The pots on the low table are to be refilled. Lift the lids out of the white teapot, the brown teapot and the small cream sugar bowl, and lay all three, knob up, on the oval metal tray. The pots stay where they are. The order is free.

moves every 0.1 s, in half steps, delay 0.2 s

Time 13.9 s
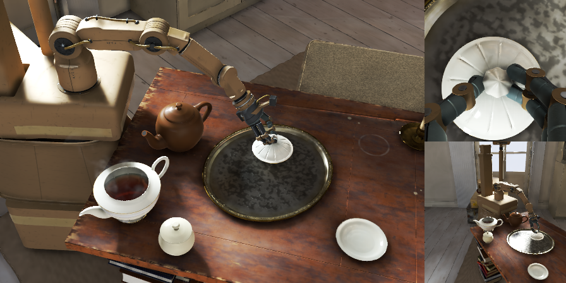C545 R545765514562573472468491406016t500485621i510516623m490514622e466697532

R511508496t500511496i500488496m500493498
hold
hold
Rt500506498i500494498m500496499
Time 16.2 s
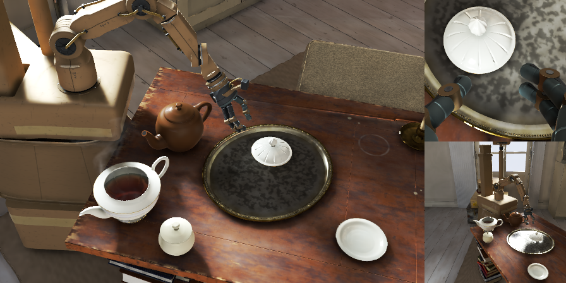C545 R519750520555576464453492412041t500472622i510528623m490527623e457667538

R407452518503520505500
R407456518503520505500
R405462519503518505500
R405468519503518505500
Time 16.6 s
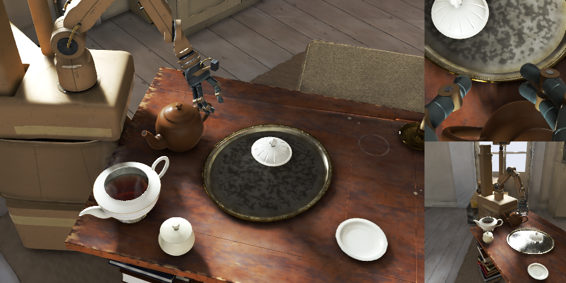C545 R498738525548577458442492419041t500472622i510528623m490527623e442652542

R417476515501516506500
R437486510501512506500
R459496505502510503500
R481502499
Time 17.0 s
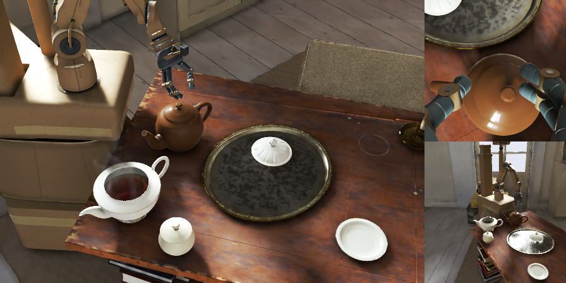C545 R479731529541579455434492426041t500472622i510528623m490527623e427645543

hold
hold
hold
hold
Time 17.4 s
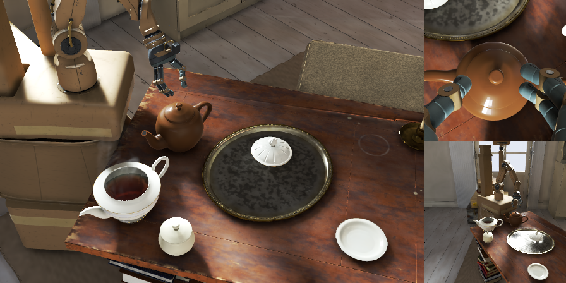C545 R476731529540579454432492427041t500472622i510528623m490527623e426644543

hold
R503502498
hold
hold
R503504496
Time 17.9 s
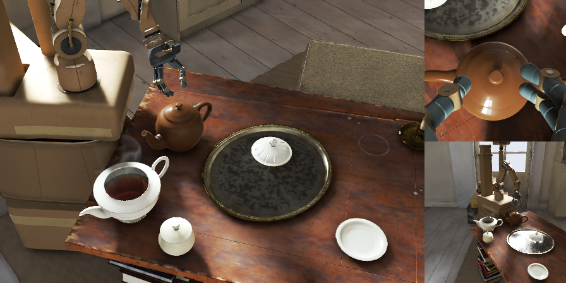C545 R476731529540579454432492427041t500472622i510528623m490527623e426644543

hold
R504512495t500505500i500495500m500495500
R508530489500504500500t500503499i500497499m500497499
R510546485499506498500t500501500i500498500m500498500
R509552488499504498500t500501500i500499500m500499500
